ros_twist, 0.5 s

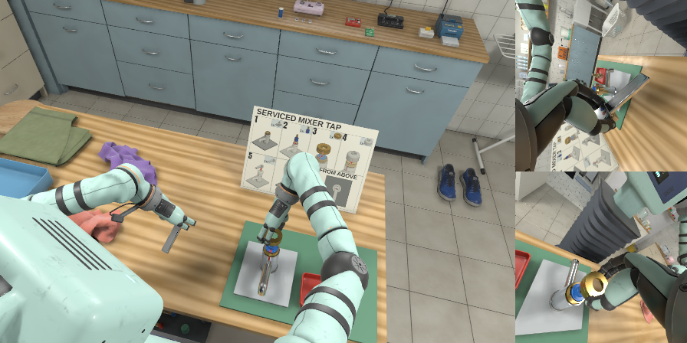R 473 -171 188, -1 0 -100, -88 48 1, 42, tips 12 11 104, 18 66 105, 3 65 105. L 432 69 211, 41 -10 -91, 24 97 0, 21, tips 13 -20 105, 18 -53 106, 3 -54 105. Base. Camera -51 -203 1001, 67 11 -74, 23 -97 6

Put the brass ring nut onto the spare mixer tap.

right_twist: {linear: {x: -0.002, y: 0.000, z: -0.038}, angular: {x: 0.00, y: -0.01, z: 0.21}}
right_gripper: {position: 0.027}
right_thumb: {thumb_x: 0.000, thumb_y: 0.000, thumb_z: 0.000}
right_index: {index_x: 0.000, index_y: 0.000, index_z: 0.000}
right_middle: {middle_x: 0.000, middle_y: 0.000, middle_z: 0.000}
left_twist: {linear: {x: 0.000, y: 0.000, z: 0.000}, angular: {x: 0.00, y: 0.00, z: 0.00}}
left_gripper: {position: 0.006}
left_thumb: {thumb_x: 0.000, thumb_y: 0.000, thumb_z: 0.000}
left_index: {index_x: 0.000, index_y: 0.000, index_z: 0.000}
left_middle: {middle_x: 0.000, middle_y: 0.000, middle_z: 0.000}
cmd_vel: {linear: {x: 0.000, y: 0.000}, angular: {z: 0.000}}
